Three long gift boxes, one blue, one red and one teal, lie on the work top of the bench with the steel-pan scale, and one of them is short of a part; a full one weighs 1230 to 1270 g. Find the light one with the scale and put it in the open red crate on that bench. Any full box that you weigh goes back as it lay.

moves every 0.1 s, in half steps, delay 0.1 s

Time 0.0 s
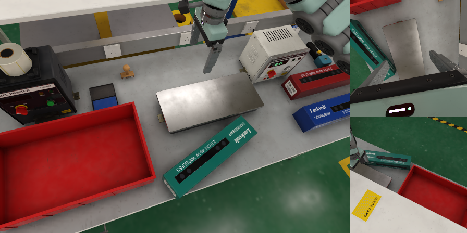C563 R534632370500600500467500594110e584565349

hold
R504506492
R509518480500496500500
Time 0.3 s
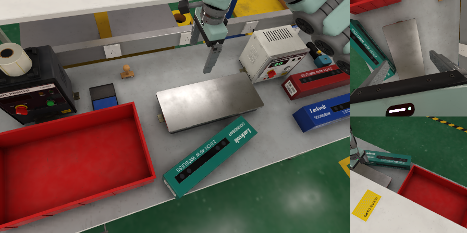C563 R534632370500600500467500594110e584565349

R516534462500494500500e533534512
R523548446500492500500e543552519
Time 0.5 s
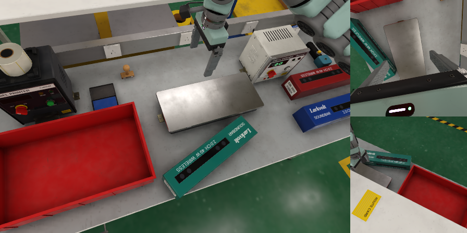C563 R536635367500600500466500594110e586567349

R531560432499488498500e544558511
R533564426497488500500
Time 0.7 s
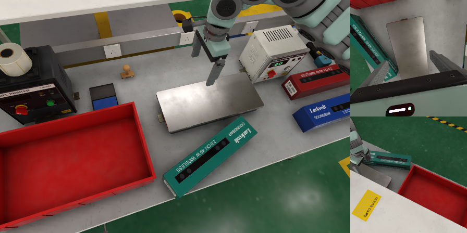C563 R537639363500600501464499593110e590572351

R530564422497488500500
R534568424497488500500
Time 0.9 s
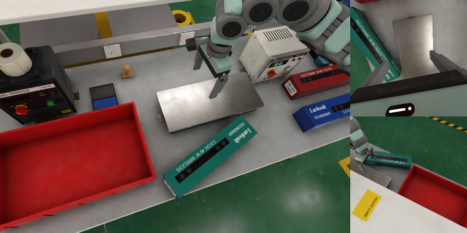C563 R540645354500600501459499591110e594578351

R532566424498488501500
R533564426498488501500
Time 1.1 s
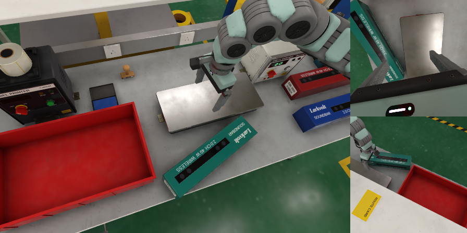C563 R545655344500600500454500589110e598583349

R530562425498488501500
R533564426497488500500
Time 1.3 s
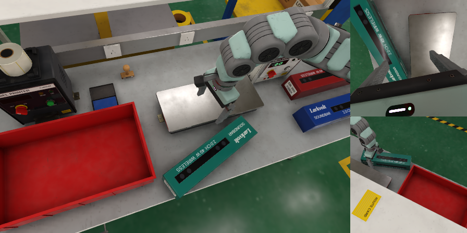C563 R548661336500600501450499587110e601588346

R532564424497488500500e519534472
R531564427500490500500e520530471
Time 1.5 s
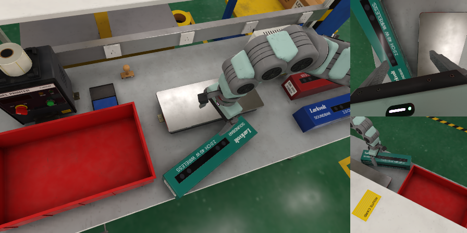C563 R552668328500600500446500584110e604593343

R531560430500490500500
R529558431498488501500
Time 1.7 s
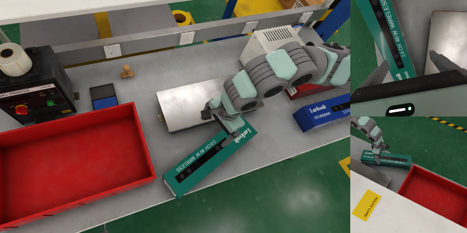C563 R555675320500600501443500582110e606597340

R522548444498490501500
R516534459500494500500
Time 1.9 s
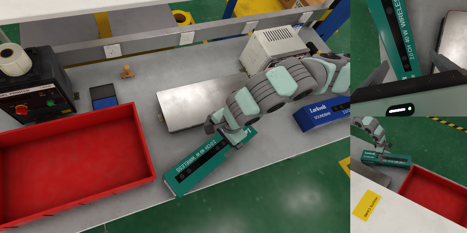C563 R558681313500600500440500580110e607601336

R510520477500496500500
R507508492
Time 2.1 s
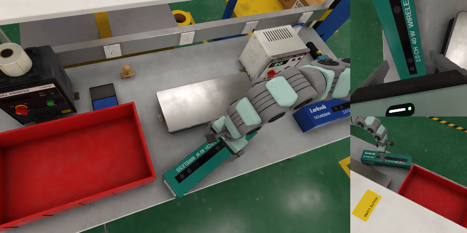C563 R559684309500600500438500579110e608604333

hold
hold
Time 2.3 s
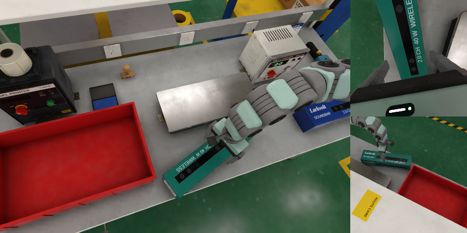C563 R560685309500600500438500578110e609604332

R500502500
R497518500
R496534498
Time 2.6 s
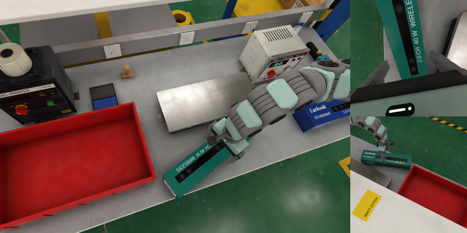C563 R560685309500600500438500578110e609604332

R496546498
R496550498
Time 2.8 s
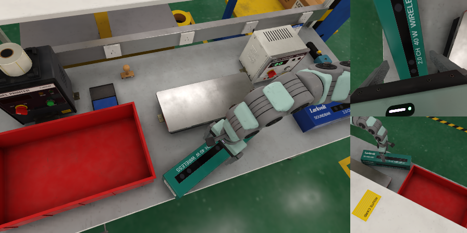C563 R559689309501600500438500578110e608606331

R499554498
R499554498
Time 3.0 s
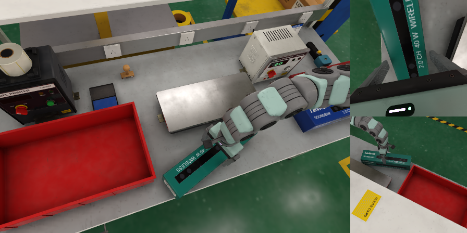C563 R559694309501600500438501578110e608609329

R499552498
R501550502
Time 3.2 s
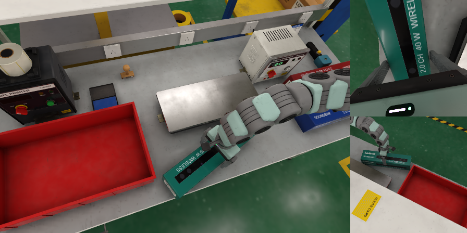C563 R559700309501600500438501578110e608612327

R499542498
R500532500
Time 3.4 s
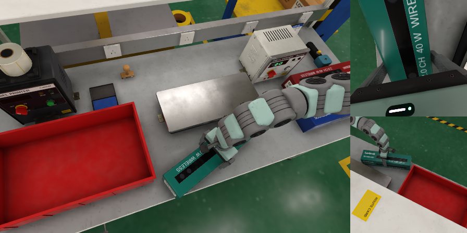C563 R559706309501600500438501578110e608614325

R500516500
hold
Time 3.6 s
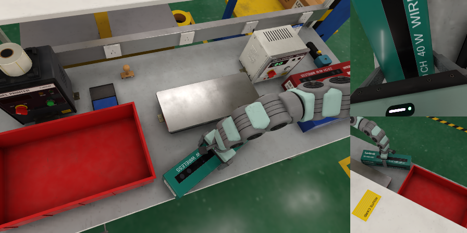C563 R559710309501600500438501578110e608616324

hold
hold
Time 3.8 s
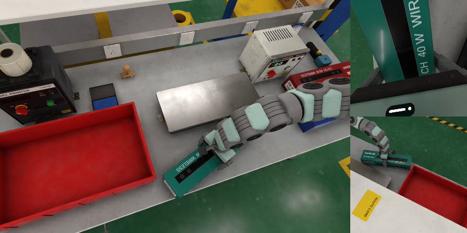C563 R559710309500600500438500578110e608616324

R500500500500502500460
R500500500500502500460
R500500500500500500460
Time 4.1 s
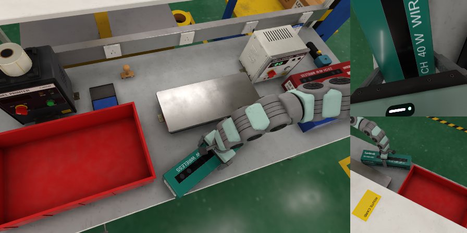C563 R559710309500600500438500579110e608616324

hold
hold
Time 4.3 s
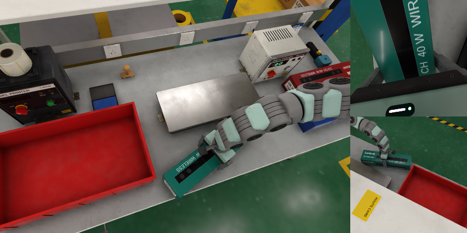C563 R559710309500600500438500579110e608616324

R500500500500500500460
R500496500500500500490
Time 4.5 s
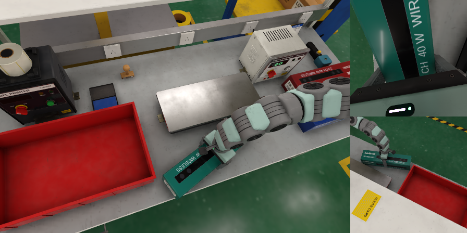C563 R559710309500600500438500579099e608616324

R500480500500500500490
R498456501500500500490
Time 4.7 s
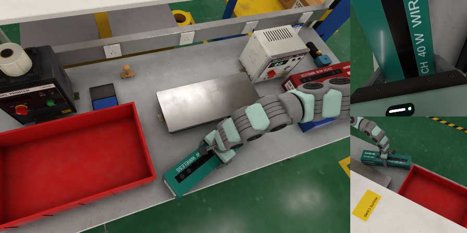C563 R559710309500600500438500579099e608617324

R494422505
R495404517498504501500e501450543
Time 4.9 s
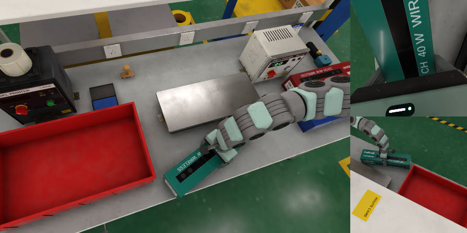C563 R559707309500600500438500578099e608615325

R495408539498508501500e507446553
R499424567500512500500e506452556
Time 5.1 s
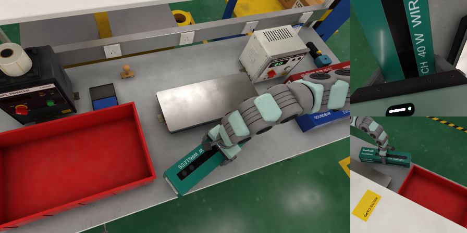C563 R559699309500600501438499578099e609610330

R498442588499516498500
R501462604499518498500
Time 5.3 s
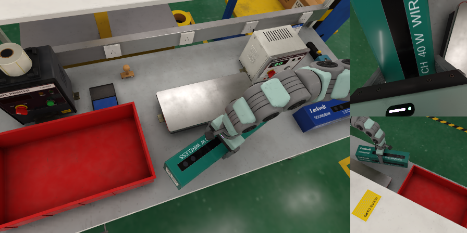C563 R560689316500600500442500581099e610605336

R501470611500518500500e523488551
R505482613503518500500e522496544
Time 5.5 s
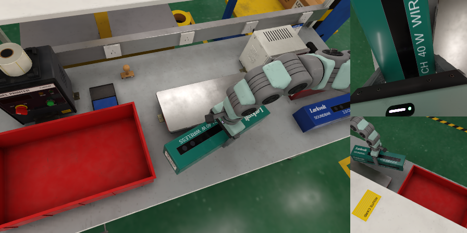C563 R560685327500600499447501585099e612602342

R504492612501520502500e515492542
R503498613501520502500e508488539
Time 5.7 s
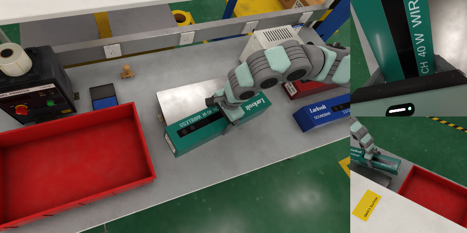C563 R561684339500600499453501588099e615602347

R500500607503518500500e501498530
R500506594503514500500
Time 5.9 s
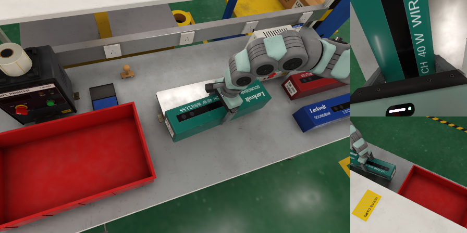C563 R562685351500600499460501592099e616601351

R501518568503510500500
R499526541
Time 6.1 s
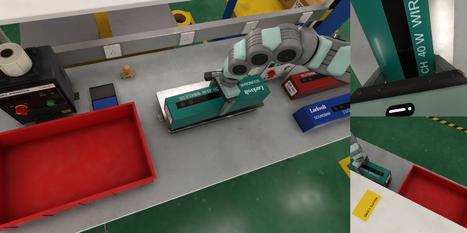C563 R562686361500600499465501594099e616602353

R497526515
R494522502
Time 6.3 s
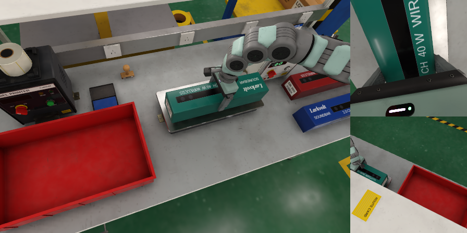C563 R563690366500600499468501595099e615603354

R497510500
R495498497500500500500
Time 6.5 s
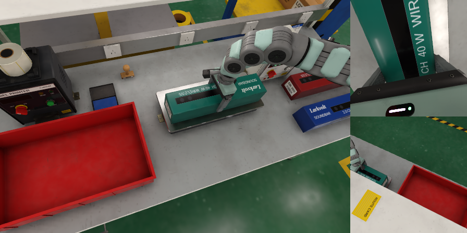C563 R563693367500600500468500595099e614605353

hold
hold
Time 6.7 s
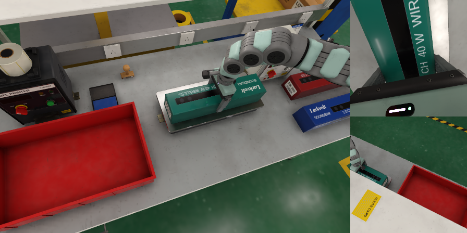C563 R563693367500600500468500595099e614605352

R500494500
hold
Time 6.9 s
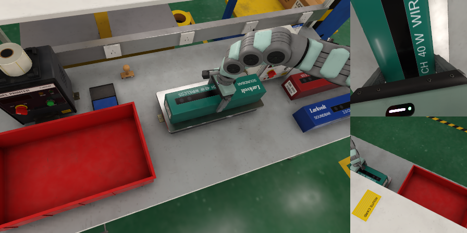C563 R563693367500600500468500595099e614605352

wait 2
R500494500
hold
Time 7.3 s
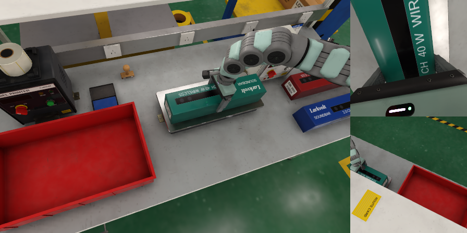C563 R563693367500600500468500595099e614605352

R498494501
hold
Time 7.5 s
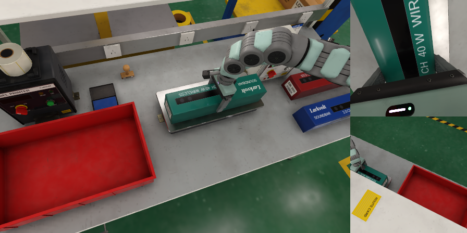C563 R563693367500600500468500595099e614605353

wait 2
R500492500
hold
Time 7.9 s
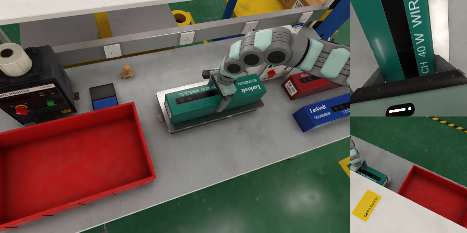C563 R563693367500600500468500595099e614605353

R498494501
hold
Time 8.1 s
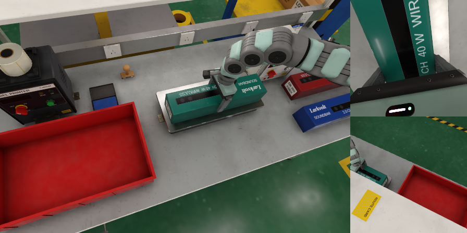C563 R563693367500600500468500595099e614605353

hold
hold
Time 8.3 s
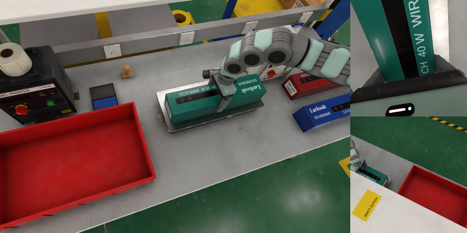C563 R563693367500600500468500595099e614605353

R498500501500500500511
hold
hold
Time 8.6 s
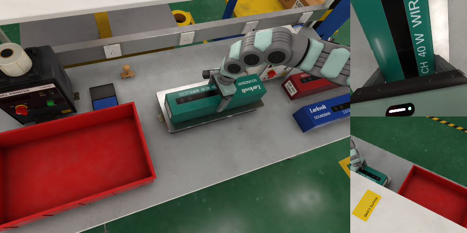C563 R563693367500600500468500595099e614605353

hold
hold
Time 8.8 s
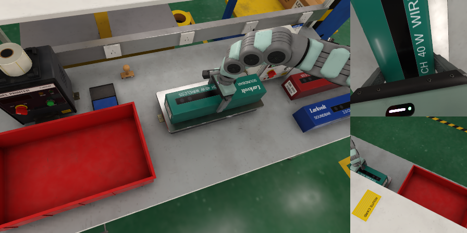C563 R563693367500600500468500595107e614605353

hold
hold
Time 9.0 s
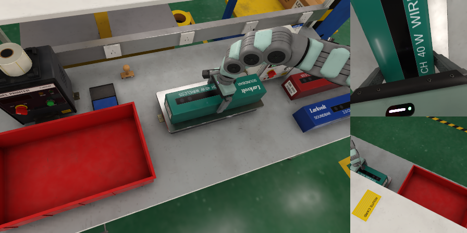C563 R563693367500600500468500595110e614605353

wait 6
R495502497496500511500
R491506495493500521500
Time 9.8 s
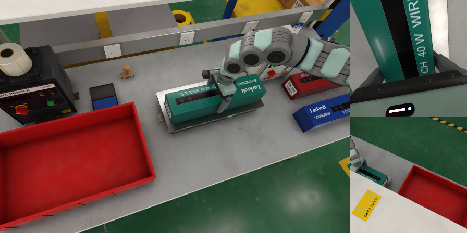C563 R563693367500600500468500595110e614605353

R493504498490500529500
R490500497487500536500
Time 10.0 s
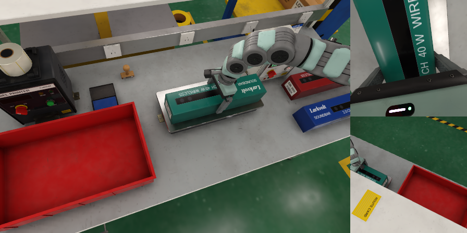C563 R562694366493600498468500595110e618606354

R496500501486502537500
R492498496485500540500
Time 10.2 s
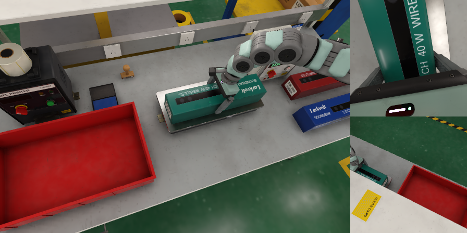C563 R561694366485599495468500595110e626608356

R490494497485500540500
R496496498487500538500
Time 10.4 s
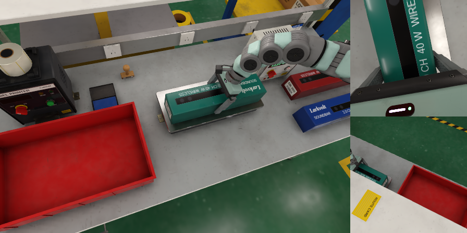C563 R559693366468594489468500595110e634610357

R494496499489502534500
R496496501493502526500
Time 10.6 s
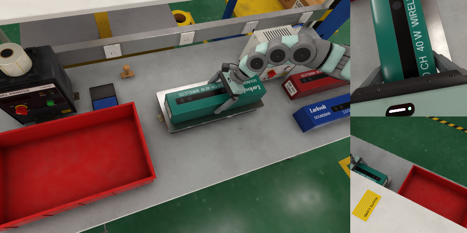C563 R559693365456589484467500594110e641613357

R497498500494500515500
hold
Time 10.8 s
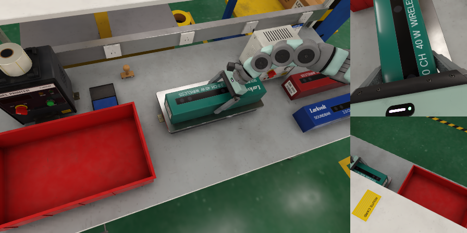C563 R558692365448584482468500595110e646616356

hold
hold
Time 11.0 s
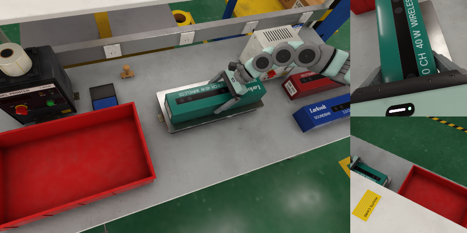C563 R558692365446582481467500595110e647617356

R500500500500502500460
R500500500500502500460
R500500500500500500460
